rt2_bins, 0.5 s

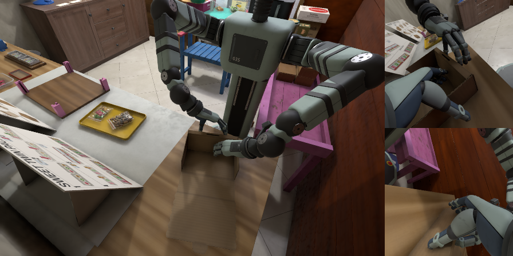R 456 23 853, 17 29 -94, -55 82 15, 81, tips 12 -9 104, 17 88 104, 3 89 106, -13 88 103. L 490 117 838, -36 -4 -93, -27 96 6, 81, tips 13 10 104, 23 -98 100, 3 -89 106, -10 -89 102. Base. Camera 911 187 1380, -60 -33 -73, -51 86 3

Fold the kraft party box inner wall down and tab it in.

0 128 128 128 128 128 128 0 128 128 128 128 128 128 128 128 128 130 129 127 120 125 130 128 128 128 22 128 128 128 123 135 130 128 128 128 128 128 128 128 128 128
